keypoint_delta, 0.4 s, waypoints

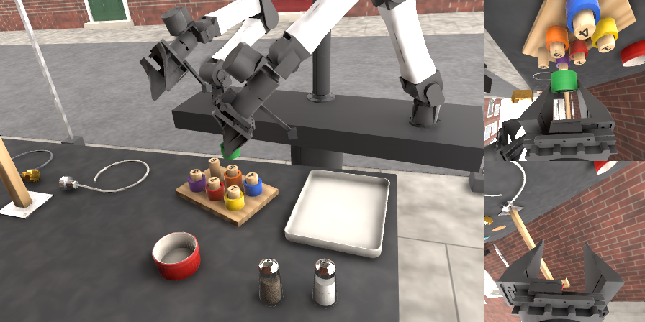R -242 318 914, -48 28 -83, 67 -49 -55, 75. L -72 418 764, -72 69 -1, 2 0 -100, 44. Camera 544, -5 51 86, 99 10 0

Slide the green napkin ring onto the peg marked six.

R501500500499501500499501500 L455519528493501540512500519
